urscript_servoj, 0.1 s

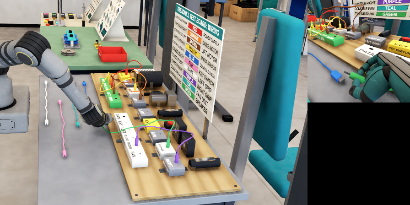R joints 58 62 37 108 44 34 -80, 445 18 827, -23 67 -71, 94 33 0, 1, tips 15 29 90, 15 48 91, 5 37 53. Torso joints 578. Base. Camera 237 -1442 1542, 26 89 -38, 96 -25 7
servoj([1.0176, 1.0812, 0.6400, 1.8837, 0.7660, 0.5916, -1.3997])
rq_move(251)
set_thumb([0.015, 0.029, 0.090])
set_index([0.015, 0.048, 0.091])
set_middle([0.005, 0.037, 0.053])
set_torso([0.578])
set_base([0.000, 0.000, 0.0000])

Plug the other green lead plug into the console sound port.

servoj([1.0219, 1.0446, 0.6501, 1.8991, 0.7687, 0.6054, -1.3779])
rq_move(255)
set_thumb([0.016, 0.037, 0.086])
set_index([0.018, 0.039, 0.087])
set_middle([0.005, 0.038, 0.052])
set_base([0.000, 0.000, 0.0002])
